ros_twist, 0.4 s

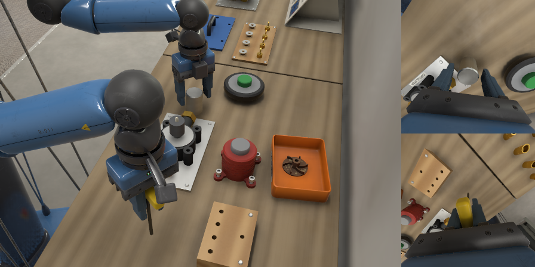R 476 -128 159, 0 0 -100, -52 -86 0, 22. L 389 294 49, 4 -3 -100, 67 74 0, 64. Base. Camera 692 -474 711, -25 67 -70, 93 36 2

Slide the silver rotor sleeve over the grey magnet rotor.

right_twist: {linear: {x: 0.000, y: 0.000, z: 0.000}, angular: {x: 0.00, y: 0.00, z: 0.00}}
right_gripper: {position: 0.000}
left_twist: {linear: {x: 0.001, y: 0.000, z: -0.001}, angular: {x: 0.00, y: 0.00, z: 0.00}}
left_gripper: {position: 0.024}
cmd_vel: {linear: {x: 0.000, y: 0.000}, angular: {z: 0.000}}
